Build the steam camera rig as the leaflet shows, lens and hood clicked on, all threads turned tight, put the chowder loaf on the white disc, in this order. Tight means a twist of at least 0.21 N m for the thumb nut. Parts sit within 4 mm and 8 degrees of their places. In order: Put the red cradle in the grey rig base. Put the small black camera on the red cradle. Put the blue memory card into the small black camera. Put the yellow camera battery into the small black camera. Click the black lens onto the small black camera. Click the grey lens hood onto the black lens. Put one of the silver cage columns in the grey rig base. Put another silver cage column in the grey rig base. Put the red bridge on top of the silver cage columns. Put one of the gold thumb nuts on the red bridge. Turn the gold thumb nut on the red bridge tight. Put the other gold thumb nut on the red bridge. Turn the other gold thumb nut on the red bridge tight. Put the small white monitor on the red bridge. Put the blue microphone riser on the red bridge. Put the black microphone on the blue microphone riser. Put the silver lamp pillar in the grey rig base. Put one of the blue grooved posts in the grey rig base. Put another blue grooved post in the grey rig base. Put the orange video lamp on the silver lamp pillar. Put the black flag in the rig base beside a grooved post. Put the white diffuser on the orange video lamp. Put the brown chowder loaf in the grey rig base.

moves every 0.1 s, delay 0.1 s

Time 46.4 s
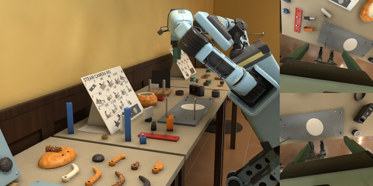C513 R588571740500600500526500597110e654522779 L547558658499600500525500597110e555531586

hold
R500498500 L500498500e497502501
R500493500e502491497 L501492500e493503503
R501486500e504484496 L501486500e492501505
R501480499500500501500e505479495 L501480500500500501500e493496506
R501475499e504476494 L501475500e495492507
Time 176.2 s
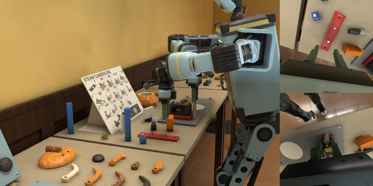C513 R569609657500600502462502408029e552542730 L526614594500600500522500598056e576541536

R496472517 L483524513500513500500
R494484530 L488521509500509500500
R491497542499500500500 L493515505
R489506550 L498510502
R489511553
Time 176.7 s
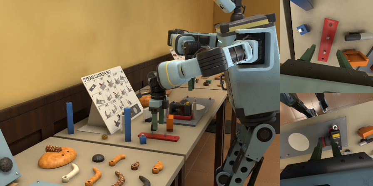C513 R565600675500600500462500408029e554536750 L519625599500600500538500593070e566545543

R489513553e518503554 L500501500
R489513553500500501500e522502553
R488512553e526504552 L500501500500501500500
R489513552e529506548
R489511549500500500500e531504543 L500499500
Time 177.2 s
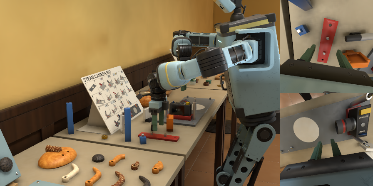C513 R558607704500600500462500408029e567538780 L519626599500600500539500592070e566545543

R491510541e528503534
R493508532e522503525
R495505522
R497503513
R498501506
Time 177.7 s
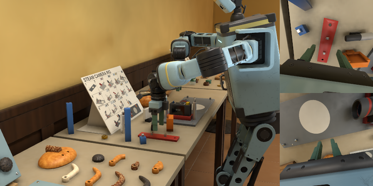C513 R555611720500600499462499407029e578540792 L519625599500600500539500592070e566545543

hold
hold
hold
L500504500500499500500
L501508499
L501513498500498500500
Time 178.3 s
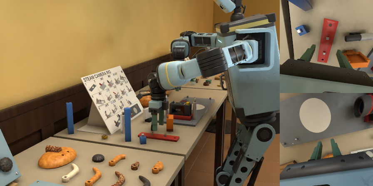C513 R555611721500600500462500408029e578540792 L520627599500600500538500593070e566546543

L501516498500498501500
L501518499
L501517500e496503504
L500514501
L499509501
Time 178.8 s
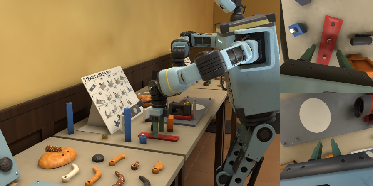C513 R555611720500600500462500408029e578540792 L520635598499600500536500593070e565549544

L500505500
hold
hold
L500500500500499500460
L500500500500499500460
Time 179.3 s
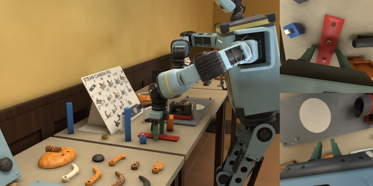C513 R555611721500600500462500408029e578540792 L520637598499600500536501593070e564549545

L500500500500500500460
L500500500500500500460
L500500500500500500490
L500500500500500500490
L500500500500500500490
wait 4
L500494500
L500488500
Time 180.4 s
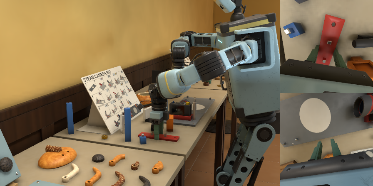C513 R555611721500600500462500408029e578540792 L520637598499600500536500593047e565549545

L499477500
L500468500
L502461504
L505459510
L513464525e494486505
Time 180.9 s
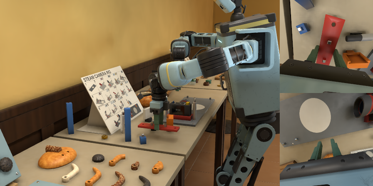C513 R555611720500600500462500408029e578540792 L521621599499600500535500594047e567543542

L521472539500501499500e485488513
L526480548e479492519
L528485550500501499500e475495525
L528486552e473494530
L529488551e472494535
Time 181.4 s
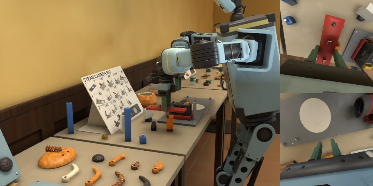C513 R555611721500600500462500408029e578540792 L531609620500600500537501593047e559539550

L528488551
L527488548500501499500
L523489541
L518492533501501500500
L512495522
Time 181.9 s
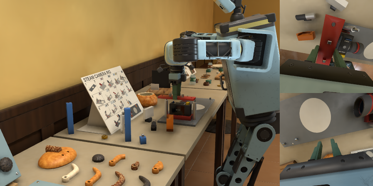C513 R555611721500600500462500408029e578540792 L545603646500600499537501593047e544536571

L507497513
L503498506
hold
hold
hold
hold
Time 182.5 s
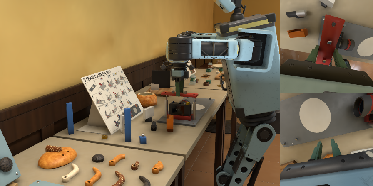C513 R555611720500600500462500408029e578540792 L549601653500600500538500593047e541536577

hold
L500500500
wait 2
L501500504
L503501508e497497510
L504501515500499500500
L505501520
L505503518500499500500
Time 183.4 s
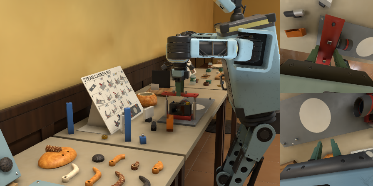C513 R555611720500600500462500408029e578540792 L550602658500600500537500593047e539536584

L503505512
L501506505
L501506501
L501507500
L500507500
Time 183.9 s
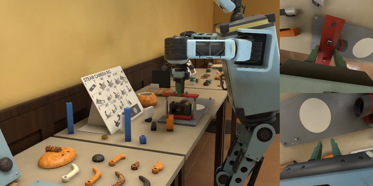C513 R555611720500600500462500408029e578540792 L551605662500600500536500593047e538538588

L500505500
L500503500
hold
hold
L500500500
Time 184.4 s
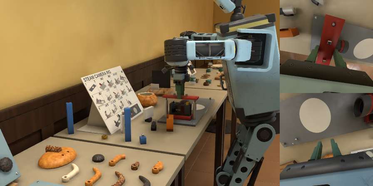C513 R555611721500600500462500408029e578540792 L551607662500600500536500593047e538539588

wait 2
L500503500
L500506500
L500507500
L500506500
L500506500
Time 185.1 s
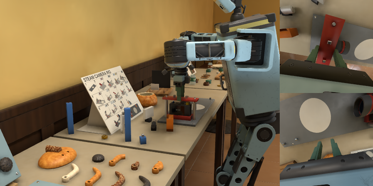C513 R555611721500600500462500408029e578540792 L551610662500600500537500593047e538541588

L500505500
L500504500
L501504500
R500500500
hold
hold
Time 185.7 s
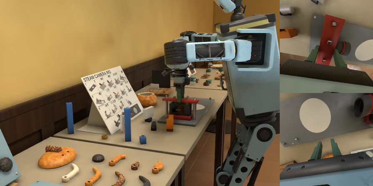C513 R555611720500600500462500408029e578540792 L551611662499600500537500593047e538542588

L500502500
L500501500500500500512
hold
hold
hold
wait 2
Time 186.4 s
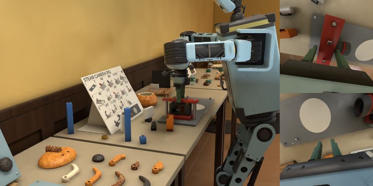C513 R555611720500600500462500408029e578540792 L551611662499600500537501593059e538542588

R497500504500502500521 L500495500
R494501509500505500500 L500489500
R488502516500509500500 L500481500e501486499
R483502523500514500500 L499476499e501482498
R477502532500519500500 L498479491
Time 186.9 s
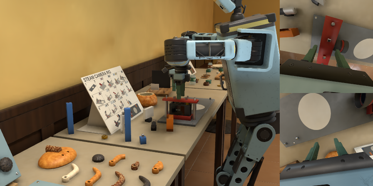C513 R550611727500600500450500414050e582540796 L551603662499600500537500593059e538536587

R472504539499523500500 L496487481
R469503543500525500500 L493493469
R468504545500526500500e512499508 L491500458
R467504545500526500500 L489504450
R466503546500527500500 L488504446
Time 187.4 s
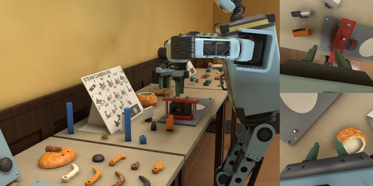C513 R535613748500600499419500442050e588541801 L548600647499600500537500593059e543535573

R467504546500527500500 L489505445
R467504545500527500500 L489505446e537502453
R468504545500527500500 L489504447
R467504545500526500500 L489503450
R467504546501526500500 L491503458499500499500
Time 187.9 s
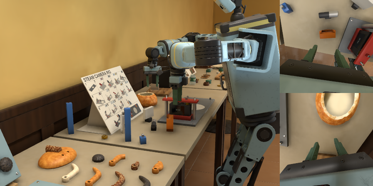C513 R515616776500600499400500495050e587543800 L542603614500600500537500593059e567538542

R467505545501526500500e481503485 L493503467
R471509540500524500500 L495502478
R474512535500520500500 L497501487
R481518525500515500500 L498500494
R488525514501509501500
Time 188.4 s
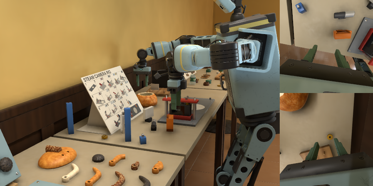C513 R501621797501600499406501535050e575548789 L540604603501600500537500593059e576539536

R494524506501504501500
R497517502
R499508500
hold
hold
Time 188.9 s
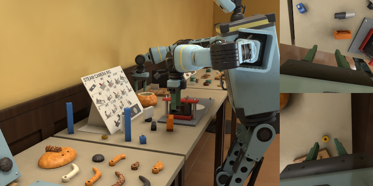C513 R500629798500600500408500538050e573553786 L540604603501600500537500593059e576539536

hold
hold
R501505500
R501510499
R502516499501500499500
R501519499
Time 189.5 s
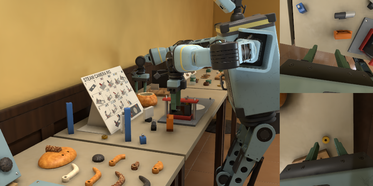C513 R500633798500600500408500538050e573555785 L540604603501600500537500593059e576539536

R501518499
R500512500
R500506500
hold
hold
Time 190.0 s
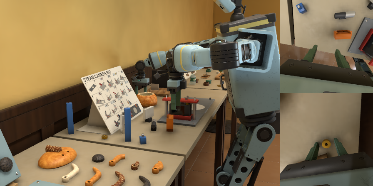C513 R500638798500600501408500538050e572559783 L540604603501600500537500593059e576539536

R501500500500500500460
R501500500500500500460
R500500501500500500460
R499500500500500500468
hold
R500500500
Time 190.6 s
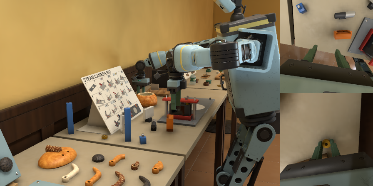C513 R500638798500600501408500538025e572559783 L540604603501600500537500593059e576539536

hold
hold
R500495500
R500488500
R500476500e504483509
R501467499e505478512
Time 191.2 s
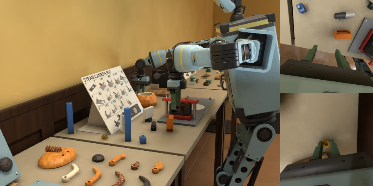C513 R500633798500600501408500538025e573555785 L540604603501600500537500593059e576539536

R502460496500498500500e508476514
R504460488500496499500e510477513
R507465471500490500500e511478514
R512474455500484500500
R515483446500481499500
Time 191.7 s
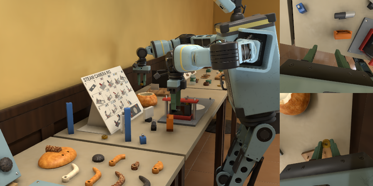C513 R503615789500600501404500528025e577545791 L540604603501600500537500593059e576539536

R515487442500480500500
R515490441499479500500e498492498
R515491441499479499500e494492494
R515491441500479499500e490494491
R516492441500479500500e488495488
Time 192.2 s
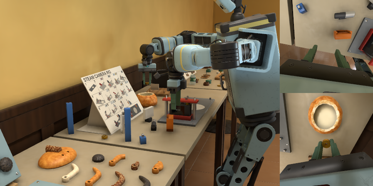C513 R512609754500600501401501485025e577539791 L540604603501600500537500593059e576539536

R515490441499479500500e486494485
R515490442499479500500e483494481
R516493442500479499500e481497478
R515490441500479500500e480495474
R515491441500480500500e480495471
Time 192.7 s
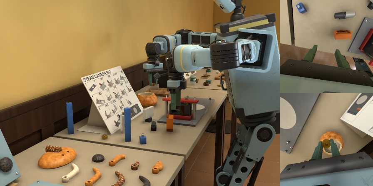C513 R520603722500600501415500448025e568536780 L540604603501600500537500593059e576539536

R515492442500480500500e480496468
R515491442499479500500e480496465
R515490442499479500500e481495462
R515491443500480500500e483496459
R514491446500481500500e485497458
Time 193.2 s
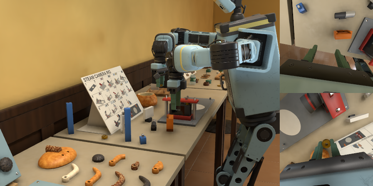C513 R528598690500600501441500419025e557534760 L540604603501600499537500593059e576539536

R512493453500483500500e489498462
R510495462499486500500e492499469
R506495474499491500500e496498479
R504498485500495500500
R502499494
